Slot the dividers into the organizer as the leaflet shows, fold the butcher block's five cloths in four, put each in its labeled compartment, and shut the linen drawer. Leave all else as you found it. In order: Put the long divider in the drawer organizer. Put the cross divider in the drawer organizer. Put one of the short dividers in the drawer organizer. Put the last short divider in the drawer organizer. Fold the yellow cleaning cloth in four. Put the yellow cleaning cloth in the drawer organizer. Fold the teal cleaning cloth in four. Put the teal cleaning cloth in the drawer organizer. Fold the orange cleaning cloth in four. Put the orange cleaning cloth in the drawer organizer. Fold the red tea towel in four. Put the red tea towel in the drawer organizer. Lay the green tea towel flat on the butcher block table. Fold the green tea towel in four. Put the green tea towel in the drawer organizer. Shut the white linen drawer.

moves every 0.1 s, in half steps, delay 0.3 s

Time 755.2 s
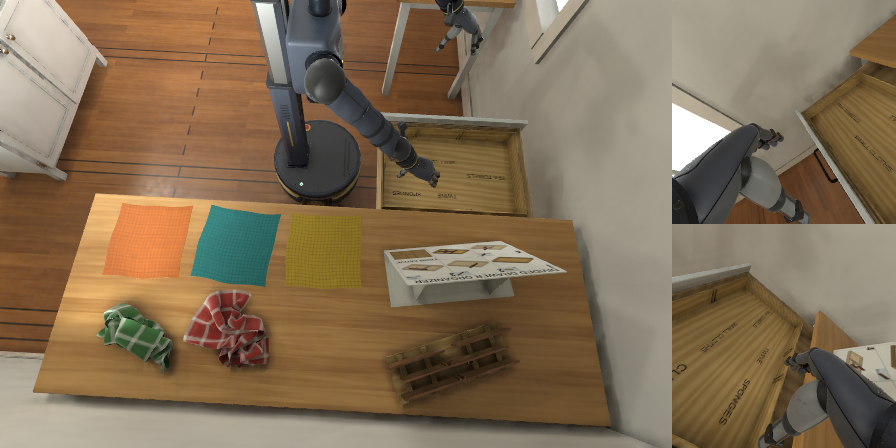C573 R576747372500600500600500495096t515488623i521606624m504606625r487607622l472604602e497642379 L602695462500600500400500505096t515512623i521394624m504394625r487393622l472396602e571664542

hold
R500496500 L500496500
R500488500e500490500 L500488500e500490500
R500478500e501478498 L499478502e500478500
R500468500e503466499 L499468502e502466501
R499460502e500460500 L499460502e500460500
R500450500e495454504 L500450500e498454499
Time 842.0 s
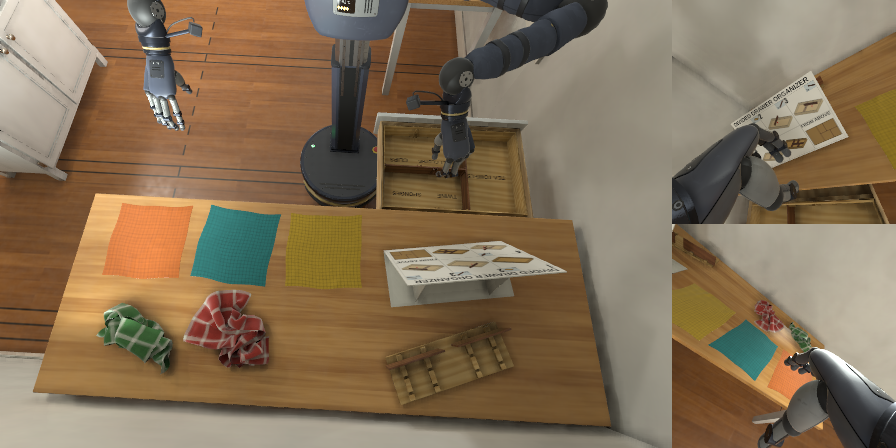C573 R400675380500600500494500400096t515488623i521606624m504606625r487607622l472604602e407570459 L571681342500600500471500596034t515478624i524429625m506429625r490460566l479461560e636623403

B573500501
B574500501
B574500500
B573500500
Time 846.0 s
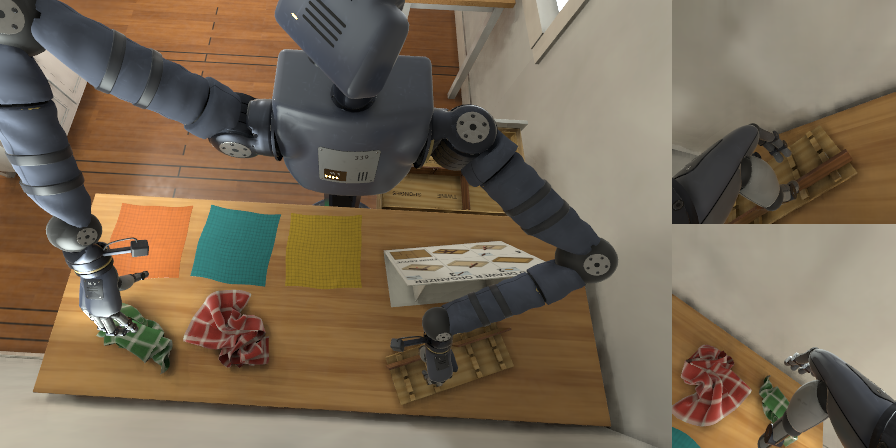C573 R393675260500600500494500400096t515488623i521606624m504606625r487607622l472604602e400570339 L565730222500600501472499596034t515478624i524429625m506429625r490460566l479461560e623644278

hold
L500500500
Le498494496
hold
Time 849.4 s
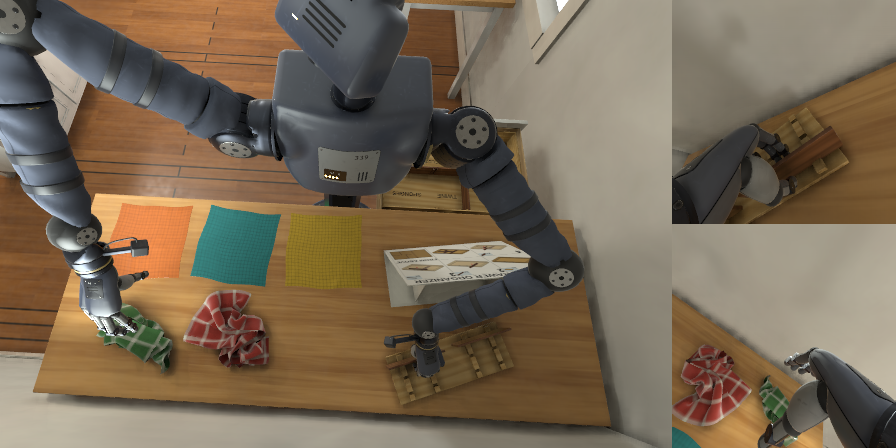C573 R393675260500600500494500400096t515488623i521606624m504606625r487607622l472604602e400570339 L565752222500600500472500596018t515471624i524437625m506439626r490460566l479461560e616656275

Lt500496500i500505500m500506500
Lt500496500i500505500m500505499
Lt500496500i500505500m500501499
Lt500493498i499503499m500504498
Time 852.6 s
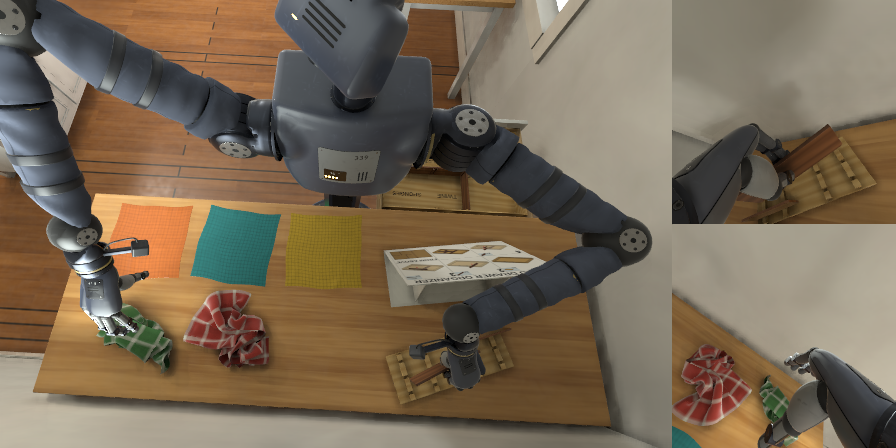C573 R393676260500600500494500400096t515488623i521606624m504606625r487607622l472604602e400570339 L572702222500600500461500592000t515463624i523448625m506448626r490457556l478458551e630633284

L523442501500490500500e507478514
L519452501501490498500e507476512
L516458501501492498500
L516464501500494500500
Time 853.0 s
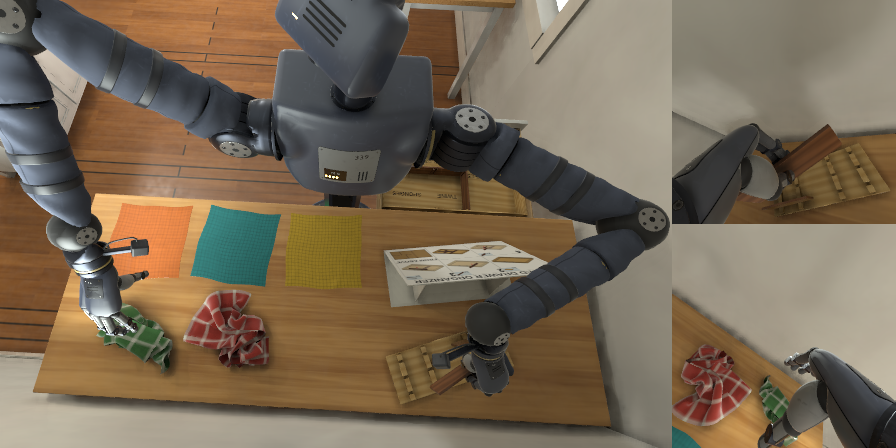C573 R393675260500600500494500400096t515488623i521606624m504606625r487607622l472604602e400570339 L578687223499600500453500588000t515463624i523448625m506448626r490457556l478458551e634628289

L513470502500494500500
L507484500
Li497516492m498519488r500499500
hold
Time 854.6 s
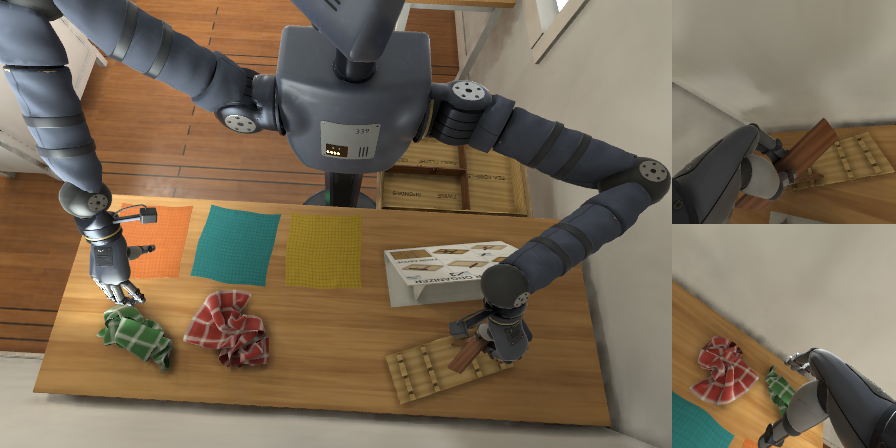C573 R395676280500600500495500400096t515488623i521606624m504606625r487607622l472604602e402571360 L584677244500600501447500585000t518463624i523447625m506450625r490457556l478458551e636624314

Li494512495m498517489 B433500501
B430500501
B428500501
Lt500467483i495515493m498518488 B427500502
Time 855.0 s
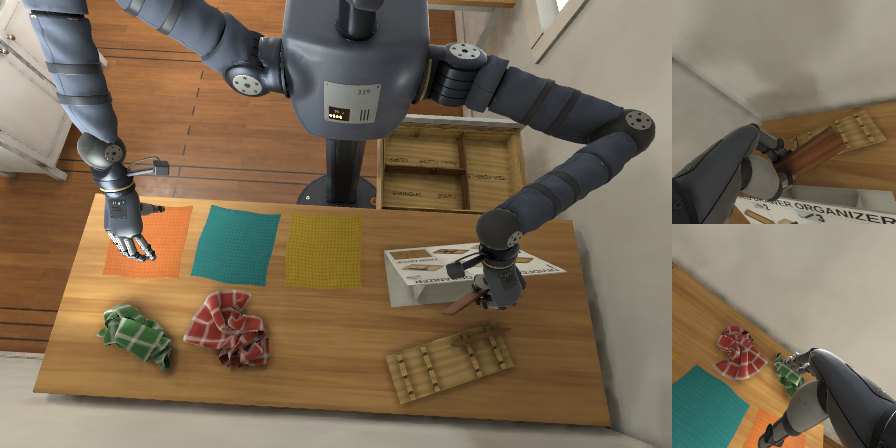C573 R396676303500600500495500400096t515488623i521606624m504606625r487607622l472604602e403571379 L586677268500600500446500584000t516464624i527450624m506449626r490457556l478458551e638624333

B427500502
Lt500468484i496517492 B428500502
B430500501
Li497518491 B433500501
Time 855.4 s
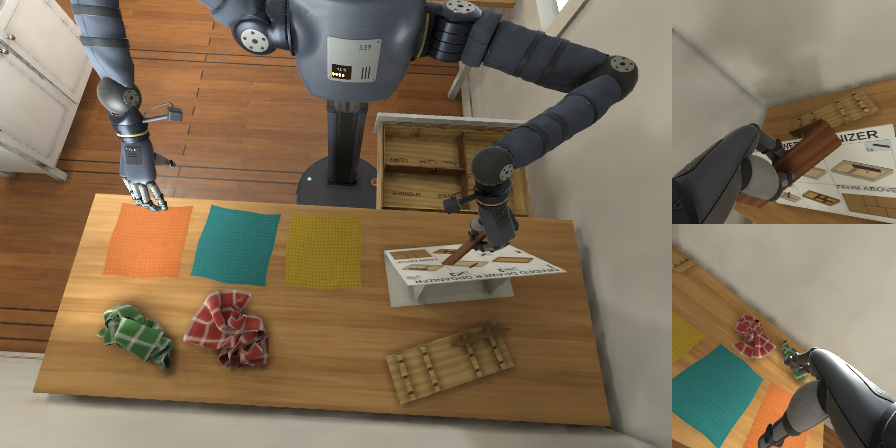C573 R398675334500600500495500400096t515488623i521606624m504606625r487607622l472604602e404571409 L588677299500600500446500584000t516462623i523447626m506449625r490457556l478458551e639624364

Li499519490m498517489 B436500501
B440500501
Li495512494 B445500501
B451500501
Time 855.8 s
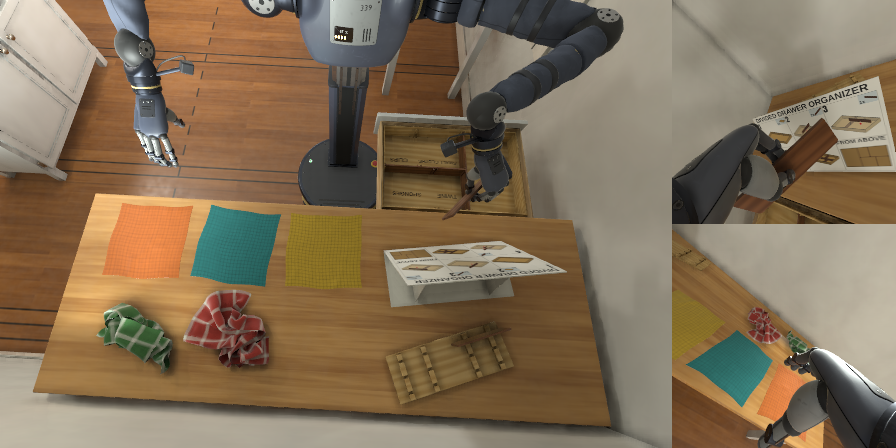C573 R400675363500600500496500400096t515488623i521606624m504606625r487607622l472604602e406571439 L589677329500600500446500584000t517463623i524448625m506449625r490457556l478458551e641624395

Lt500467483i497514493 B457500501
B464500501
B471500501
Li494511495 B479500500
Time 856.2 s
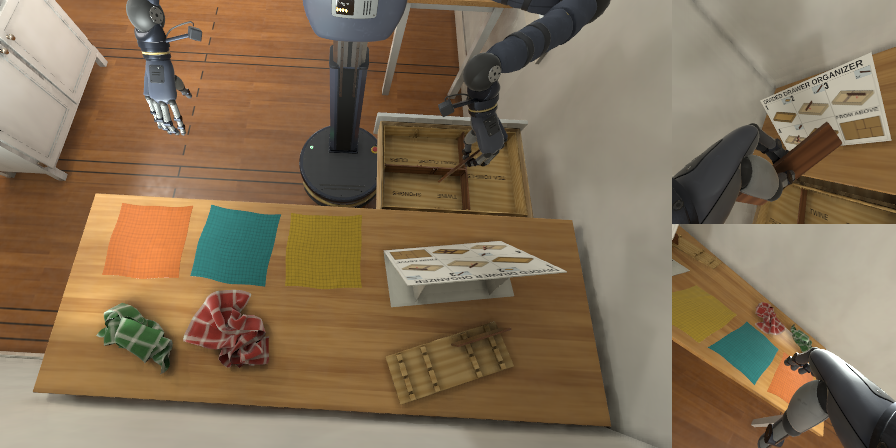C573 R401675386500600500496500400096t515488623i521606624m504606625r487607622l472604602e407571462 L591677352500600500446500584000t516463623i523448625m507449625r490457556l478458551e642624419

Li494509496m497520488 B487500500
hold
Li495514494
hold
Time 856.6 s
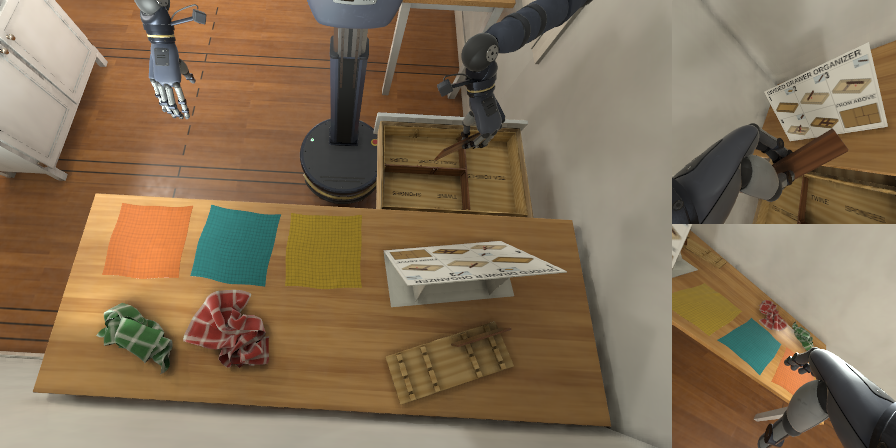C573 R402675397500600500496500400096t515488623i521606624m504606625r487607622l472604602e407571475 L591677364500600500445500584000t515463623i525449625m507448626r490457556l478458551e643624432

hold
Li498516492
hold
hold
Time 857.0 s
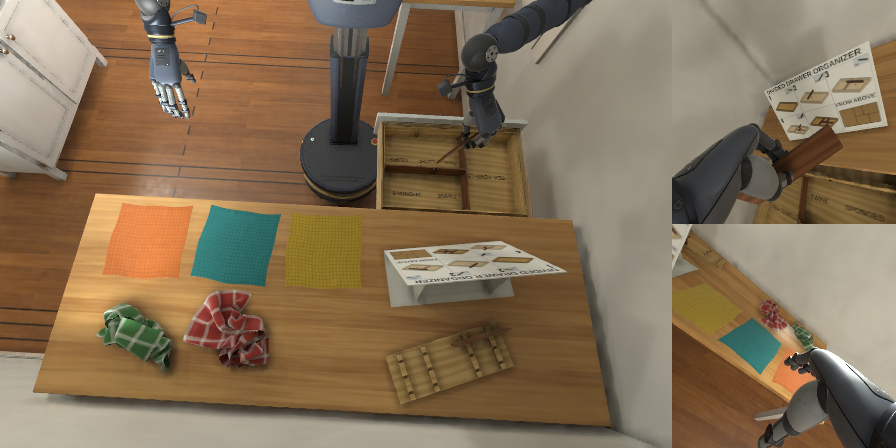C573 R402676396500600500496500400096t515488623i521606624m504606625r487607622l472604602e407571476 L592677363500600500445500584000t514463623i521447625m507448626r490457556l478458551e643624434

hold
hold
hold
L502510504500496500500
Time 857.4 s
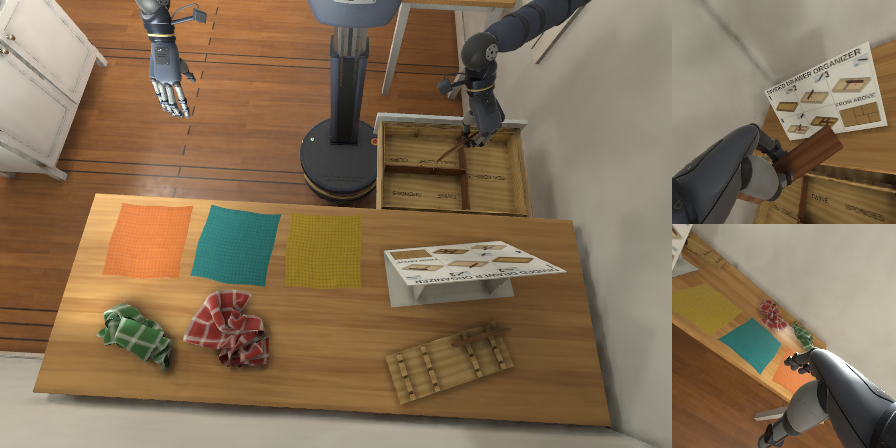C573 R402675397500600500496500400096t515488623i521606624m504606625r487607622l472604602e408571476 L591677364500600500445500584000t514463623i521448625m507449626r490457556l478458551e643624433

L506520509500490500500
L509532511498484499500
L512542511498480499500
L514554512499476497500
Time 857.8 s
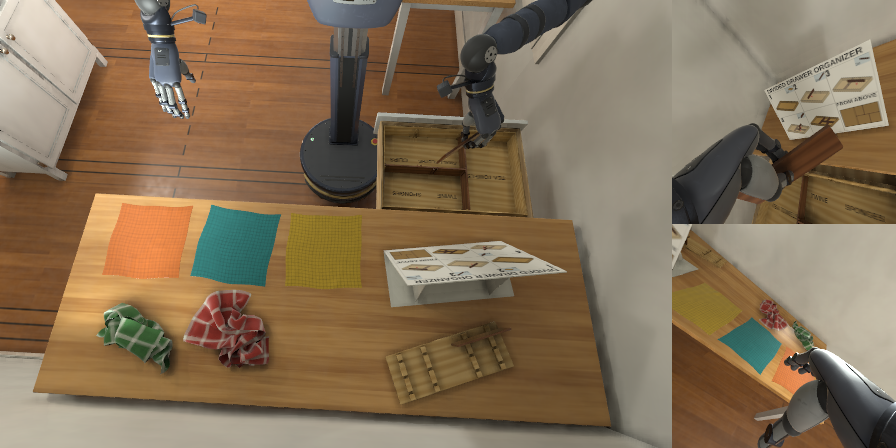C573 R402675397500600500496500400096t515488623i521606624m504606625r487607622l472604602e408571476 L592678364500600500444500583000t514463623i521448625m507449626r490457556l478458551e643624433

L515560513501474498500
L516562516501472498500t503467484m497520487
L518562517499472497500e490518483
Re500500500 L516562516498472499500e491518484
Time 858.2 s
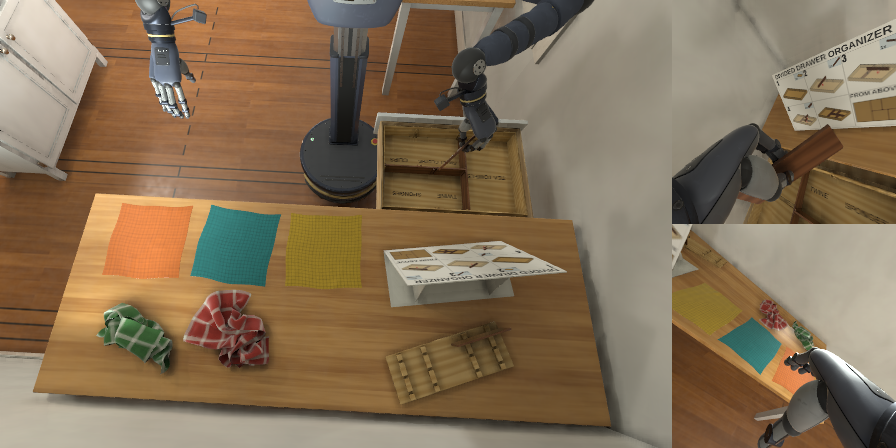C573 R402675397500600500496500400096t515488623i521606624m504606625r487607622l472604602e408571476 L594688367501600500432501573000t514463623i521448625m507449626r490457556l478458551e642627432

L516562516498472499500e491522484
L518564517499470497500e490528486
L518562517499472497500e490524486
L518564517499472497500e488524485
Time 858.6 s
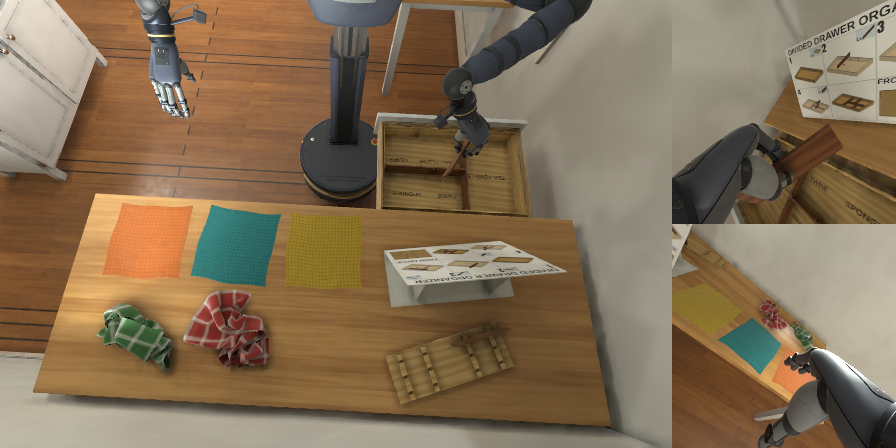C573 R402676397500600500496500400096t515488623i521606624m504606625r487607622l472604602e407571476 L599704370502600500416502555000t514463623i521448625m507449626r490457556l478458551e640633428

L516562516499472497500
L514562514499472497500
L514564514498474499500
L513566513498478499500
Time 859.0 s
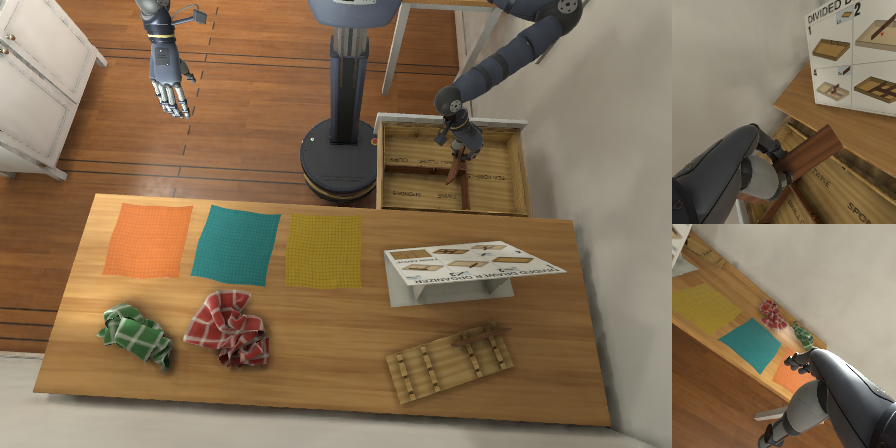C573 R402675397500600500496500400096t515488623i521606624m504606625r487607622l472604602e408571476 L602715373504600500408504538000t514463623i521448625m507449626r490457556l478458551e638637426

L514568512500480500500
L511570509500484500500m497521486e483532489
L509572508500486500500e478532485
L506572506498490499500e477536487
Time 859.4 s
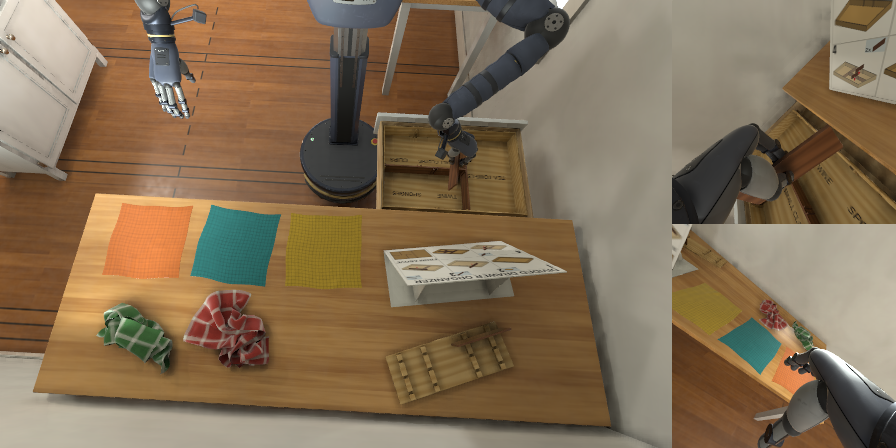C573 R402675397500600500496500400096t515488623i521606624m504606625r487607622l472604602e408571476 L605730376505600500402505521000t514463623i521448625m507449626r490457556l478458551e635644423

L504576505500492500500e476540489
L502576504500496500500e475542490
L501574503e473540489
L500562500
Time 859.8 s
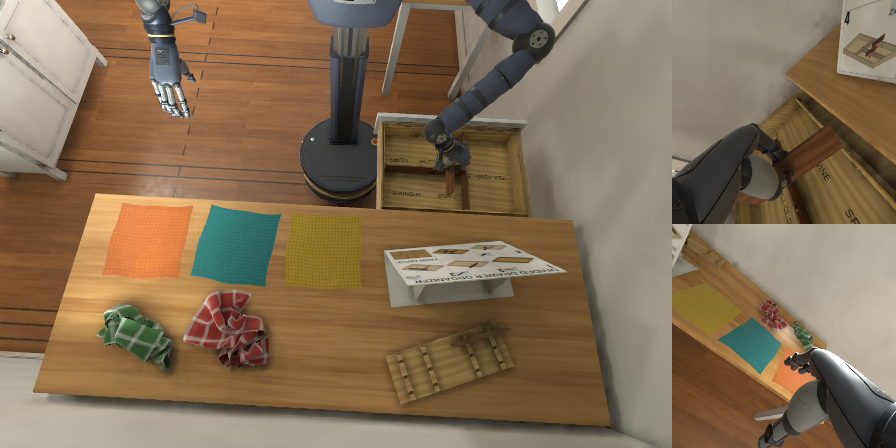C573 R402675397500600500496500400096t515488623i521606624m504606625r487607622l472604602e407570476 L607745378506600500401505512000t514463623i521448625m507449625r490457556l478458551e631652421

L500548500
L500534500
L500524500
L499518502
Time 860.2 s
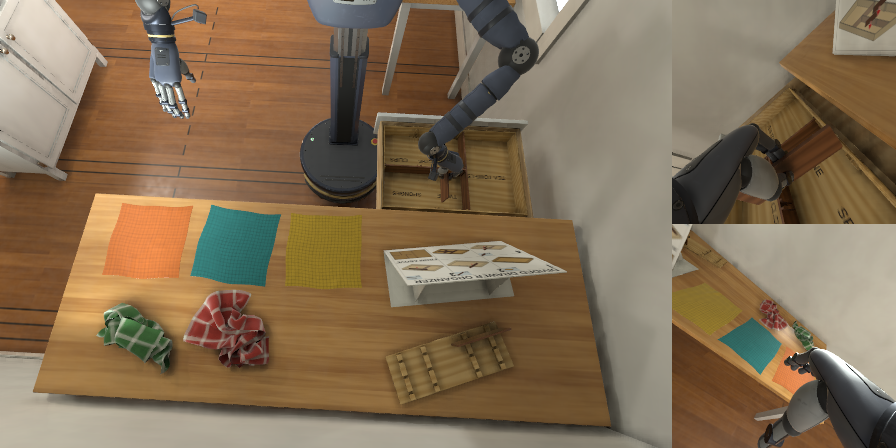C573 R402675397500600500496500400096t515488623i521606624m504606625r487607622l472604602e408571476 L607760378506600501401505510000t514463623i521448625m507449625r490457556l478458551e625660418

L500516500
L500510500
hold
hold
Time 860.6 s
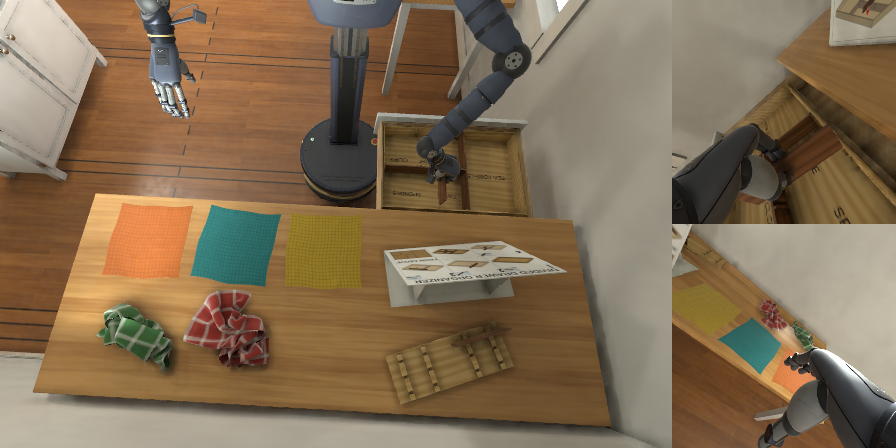C573 R402675397500600500496500400096t515488623i521606624m504606625r487607622l472604602e408571476 L607766378506600501401505510000t514463623i521448625m507449625r490457556l478458551e623665418

L500504500501500498500
L500508500501500496500
L499512502502500494500
L499512502502500494500
L497512501502500494500
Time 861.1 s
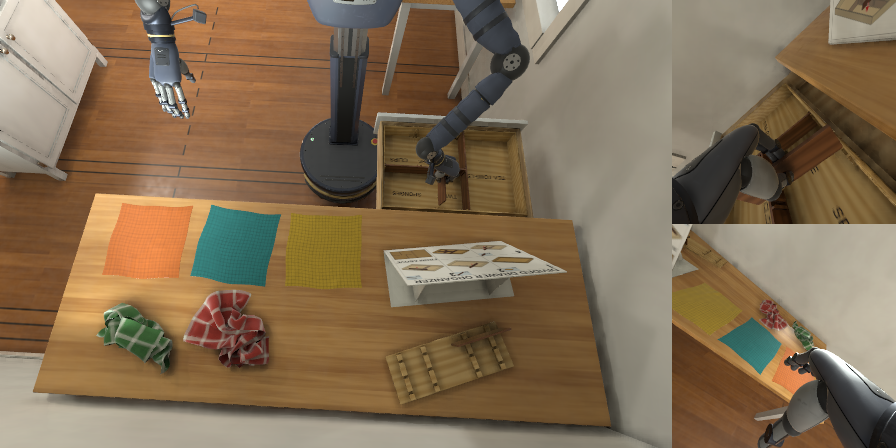C573 R402675397500600500496500400096t515488623i521606624m504606625r487607622l472604602e408571476 L607767378506600501401506510000t514463623i521448625m507449625r490457556l478458551e622665418

L497512501502500494500t504467484i499515493
L499510502
L500508500501500496500i498513494
Lt503467483i497508496m498522485
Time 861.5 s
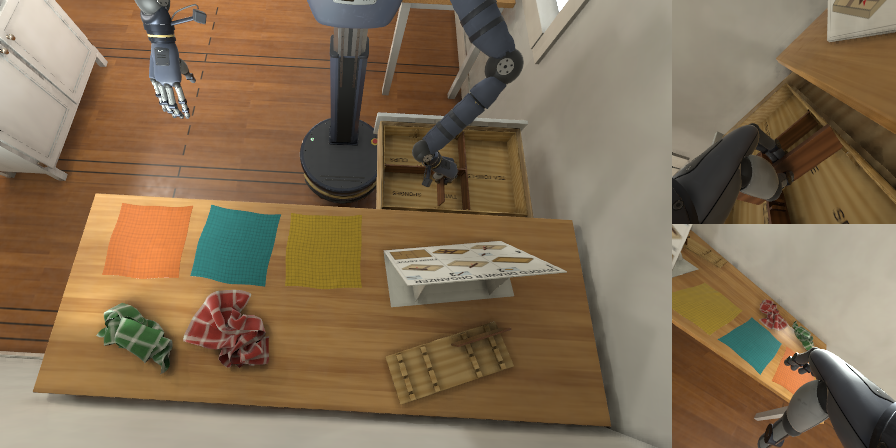C573 R402675397500600500496500400096t515488623i521606624m504606625r487607622l472604602e408571476 L607769378510599502401510511000t514463623i521448625m507449625r490457556l478458551e619668417

hold
Lt504467483i497511495m498521486
hold
hold
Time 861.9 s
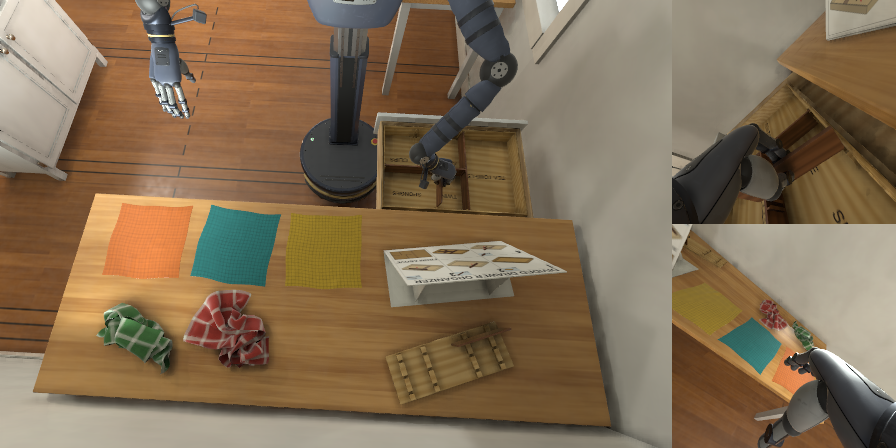C573 R402675397500600500496500400096t515488623i521606624m504606625r487607622l472604602e408571476 L607771378513599503401513511000t515463624i524447625m506449625r490457556l478458551e617670416

L500500500501500503500i497514494m499520486
hold
L502502501499500504500
L501502503499500504500i496512495m499520487
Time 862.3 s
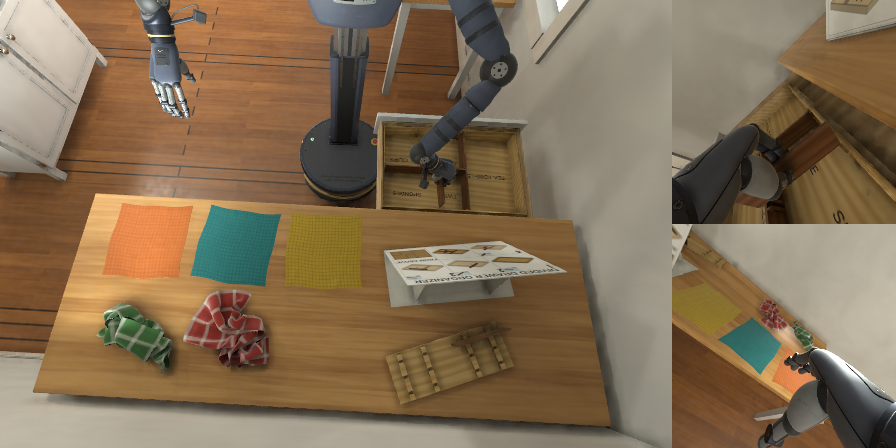C573 R402675397500600500496500400096t515488623i521606624m504606625r487607622l472604602e408571476 L607771378513599503401513511000t515462623i524446625m506449625r490457556l478458551e617670416

L501506503
L500508500e492500494
L498510499
L499510497
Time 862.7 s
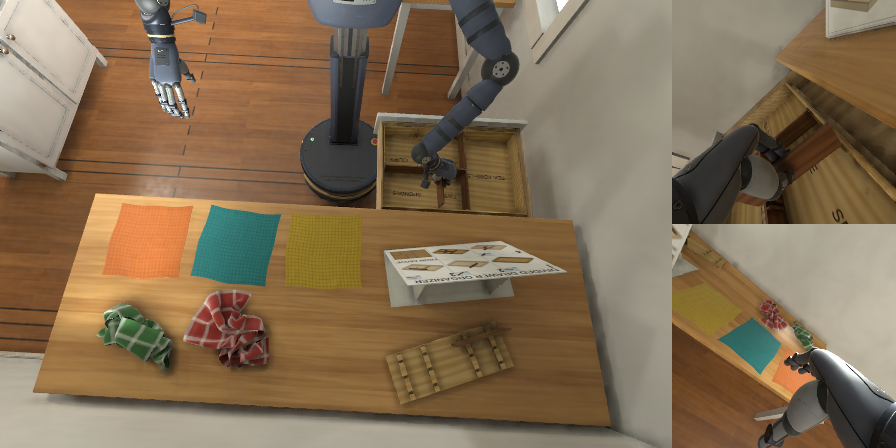C573 R402675397500600500496500400096t515488623i521606624m504606625r487607622l472604602e408571476 L607771378511599503401510511000t515463623i525447625m506449625r490457556l478458551e618669417

L499510497t503468484i496514494
L499510497
L499510497497500501500
L499510497
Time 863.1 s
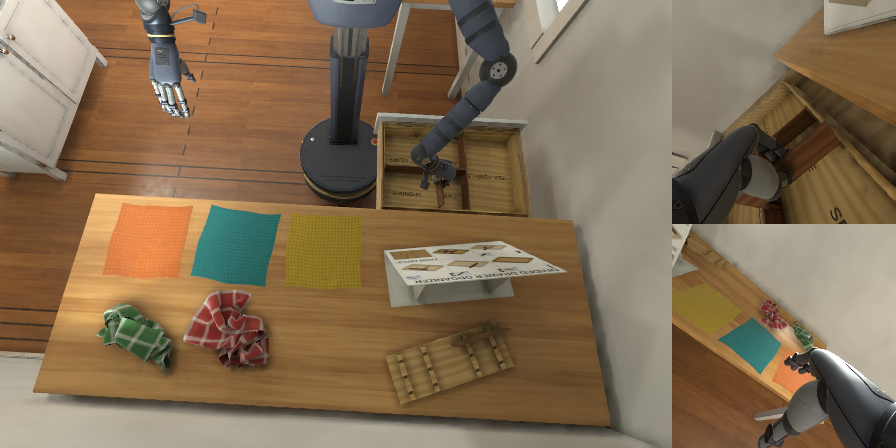C573 R402675397500600500496500400096t515488623i521606624m504606625r487607622l472604602e408571476 L607774378510599503401510511000t515462623i524447625m506449625r490457556l478458551e616670416

L498512499497500501500
L500516500497500501500
L500518500496500502500
L500520500496500502500t505467482i496518491m499518489
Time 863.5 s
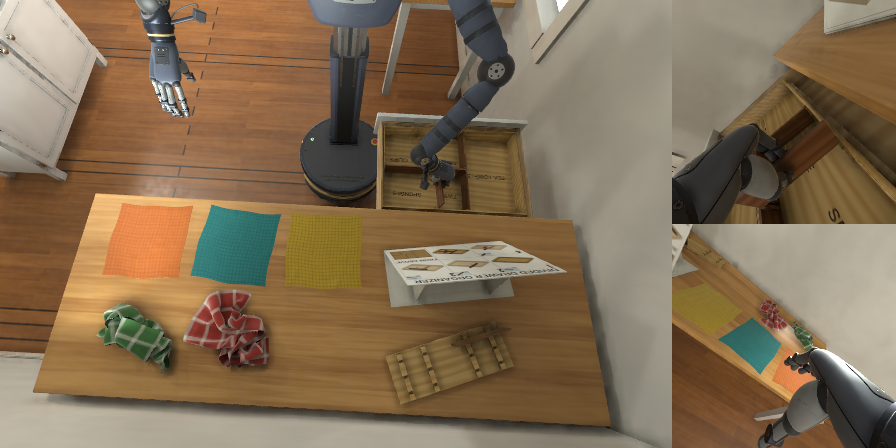C573 R402675397500600500496500400096t515488623i521606624m504606625r487607622l472604602e408570476 L607775378511599501401510510000t515462623i523447625m506449625r490457556l478458551e616671416

L502524501
L501526503499500502500
hold
hold
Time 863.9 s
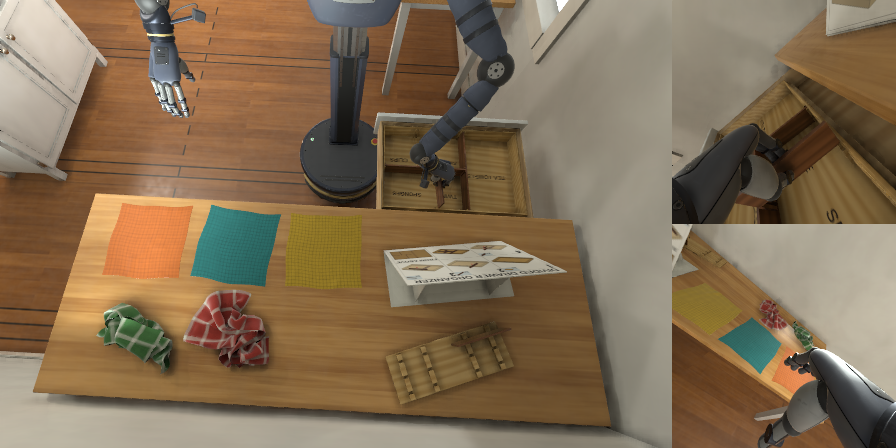C573 R401675398500600500496500400096t515488623i521606624m504606625r487607622l472604602e407571476 L607775378511599498401511510000t515462623i523447625m506449625r490457556l478458551e616671417

hold
L502516501
L500510500
L500504500
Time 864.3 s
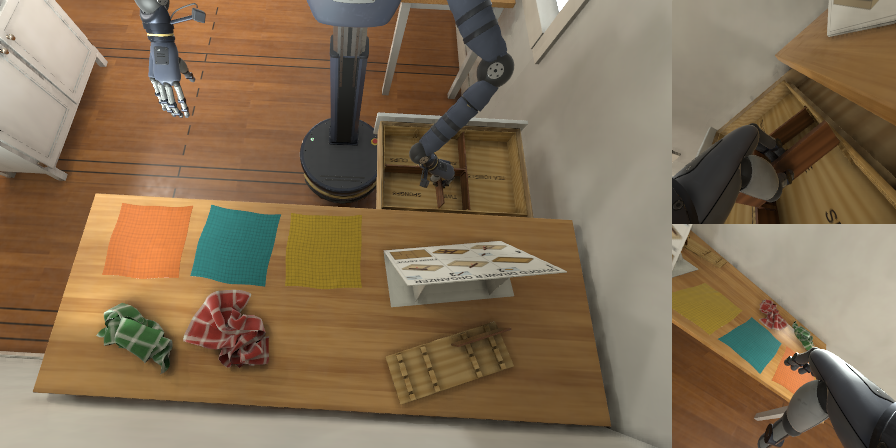C573 R401676398500600500496500400096t515488623i521606624m504606625r487607622l472604602e407571476 L607775378510599497401511509000t515462623i523447625m506449625r490457556l478458551e616672417

L500498500
L500498500
hold
hold
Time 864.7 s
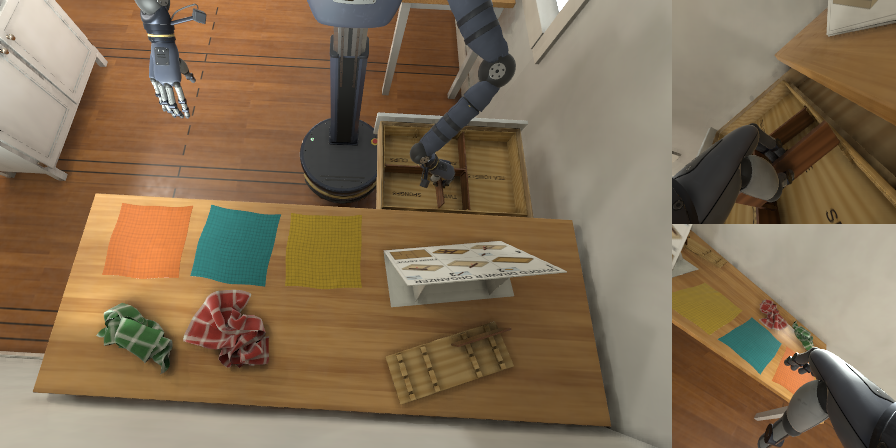C573 R402676397500600500496500400096t515488623i521606624m504606625r487607622l472604602e407571476 L607775378510599497401510509000t515462623i523447625m506449625r490457556l478458551e617671417

L500498500498502499500
L500498500500504500500
L502498501500504500500
L502500501501504498500
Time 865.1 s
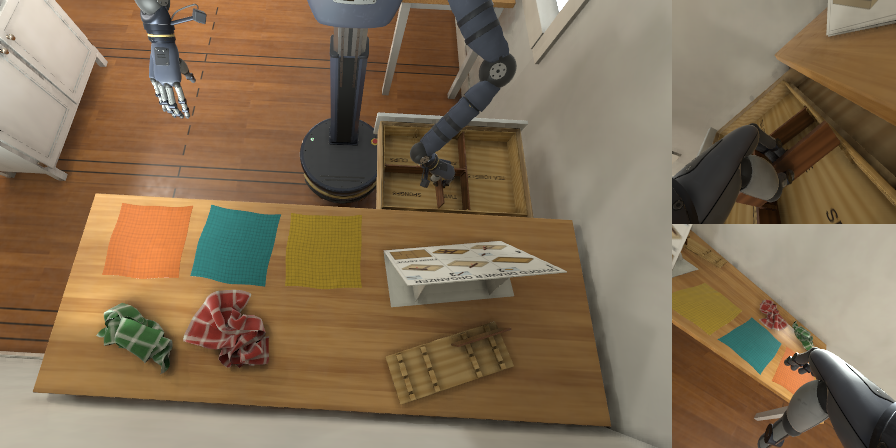C573 R402675397500600500496500400096t515488623i521606624m504606625r487607622l472604602e408571476 L607775378510599497401510510000t515462623i523447625m506449625r490457556l478458551e617671417

L499500502501504498500
L499498502501504498500
L499498502500504500500
L500500500500506500500
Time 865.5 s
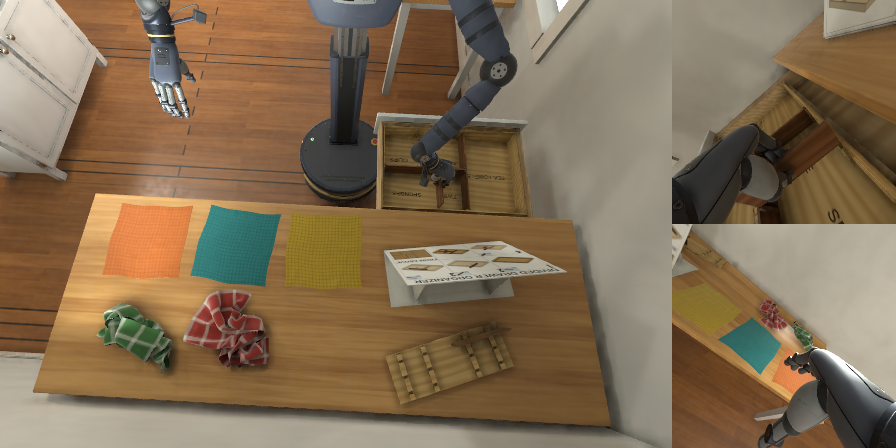C573 R402675397500600500496500400096t515488623i521606624m504606625r487607622l472604602e408571476 L607775378511599497401511513000t515462623i523447625m506449625r490457556l478458551e617671417

L500502500
L500504500
L499506502
L499506502501500498500
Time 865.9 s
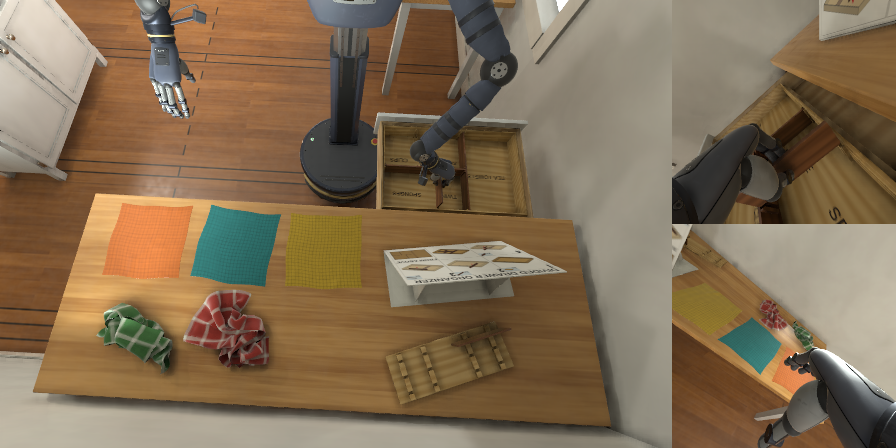C573 R402675397500600500496500400096t515488623i521606624m504606625r487607622l472604602e408571476 L607774378511599497402511516000t515462623i523447625m506449625r490457556l478458551e618670418

L500504500
hold
hold
hold
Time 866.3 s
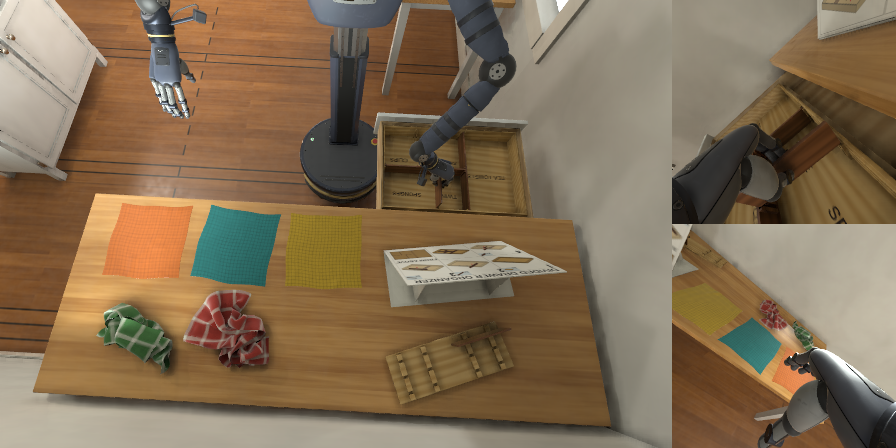C573 R402675397500600500496500400096t515488623i521606624m504606625r487607622l472604602e408571476 L606776378511599498402512517000t515462623i523447625m506449625r490457556l478458551e617671418

L500504500
L500508500
L500508500
L499508502
L499508502
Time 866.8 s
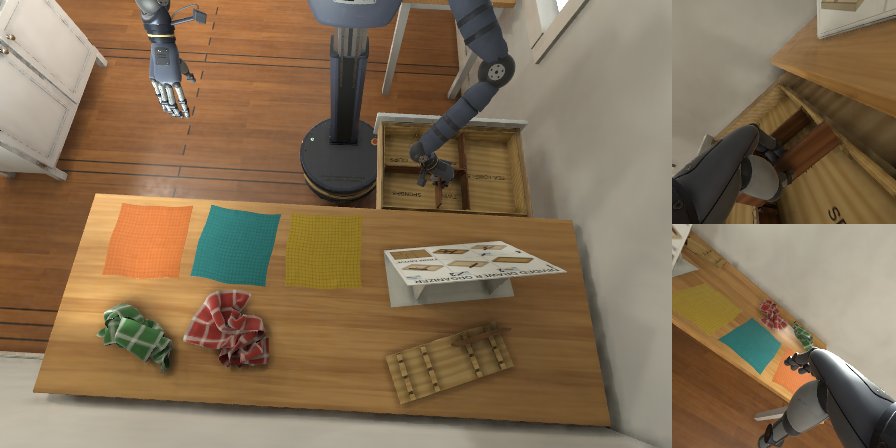C573 R402675397500600500496500400096t515488623i521606624m504606625r487607622l472604602e408571476 L607777378512599498402512517000t515462623i523447625m506449625r490457556l478458551e616672418

L500508500
hold
hold
hold
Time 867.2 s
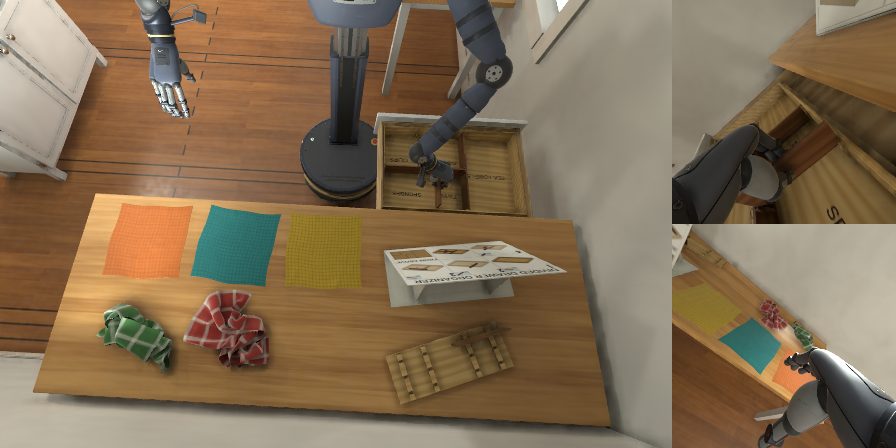C573 R402675397500600500496500400096t515488623i521606624m504606625r487607622l472604602e408571476 L607778378512599498402512517000t515462623i523447625m506449625r490457556l478458551e616673418

L500506500
L500512500e491502496
L500516500
L500516500
